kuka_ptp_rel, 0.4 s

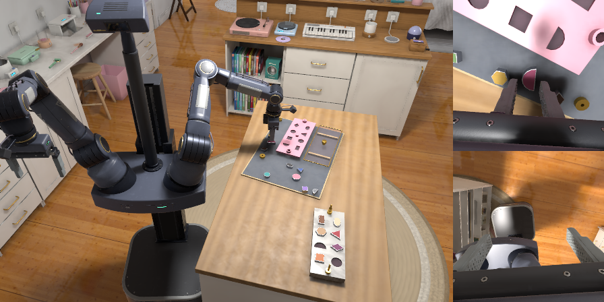R joints -12 11 14 67 -22 111 20, 395 -204 1284, 0 0 -100, 0 -100 0, 110. L joints 4 -59 -82 97 -61 73 2, -195 540 935, 0 0 -100, 100 -8 0, 32. Torso joints 531. Base. Camera 1144 317 1983, -76 1 -65, 2 100 -1

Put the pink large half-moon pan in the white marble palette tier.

L: PTP_REL {A1 -0.69, A2 -0.51, A3 -1.10, A4 0.25, A5 -0.79, A6 -0.95, A7 0.38}
